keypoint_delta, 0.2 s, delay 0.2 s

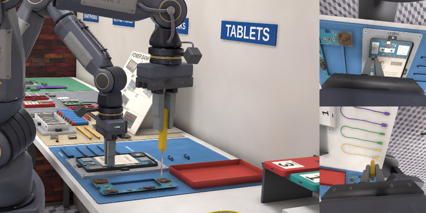R 16 226 1047, 0 100 0, -77 0 -63, 15. L -121 414 1404, 1 100 0, -41 0 91, 9. Base. Camera 1301, 1 18 98, 100 -4 0

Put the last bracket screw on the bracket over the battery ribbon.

R500500500488500490511500509 L484489522497500504501500495 B500500500
